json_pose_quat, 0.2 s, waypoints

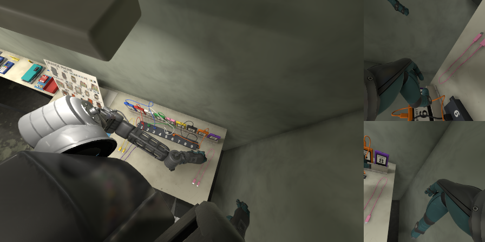R 251 -266 257, -1 0 -100, 100 0 -1, 96, tips 15 -12 123, 21 106 124, 4 106 125, -13 107 122. L 312 28 146, 53 21 -82, -51 85 -11, 14, tips 18 -27 106, 17 -68 108, 6 -43 75, -10 -40 66. Base. Camera 191 42 970, 19 25 -95, 80 -59 0
{"right": {"position": [0.251, -0.266, 0.257], "rotation": [0.004, -0.706, -0.708, 0.005], "gripper": 0.096, "thumb": [0.015, -0.012, 0.123], "index": [0.021, 0.106, 0.124], "middle": [0.004, 0.106, 0.125], "ring": [-0.013, 0.107, 0.122]}, "left": {"position": [0.312, 0.028, 0.146], "rotation": [0.295, -0.270, 0.916, 0.025], "gripper": 0.014, "thumb": [0.018, -0.027, 0.106], "index": [0.017, -0.068, 0.108], "middle": [0.006, -0.043, 0.075], "ring": [-0.010, -0.040, 0.066]}, "base": [0.000, 0.000, 0.000]}

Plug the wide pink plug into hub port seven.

{"left": {"position": [0.291, 0.003, 0.130], "rotation": [0.214, -0.292, 0.932, 0.010], "thumb": [0.018, -0.026, 0.106], "ring": [-0.010, -0.041, 0.066]}}
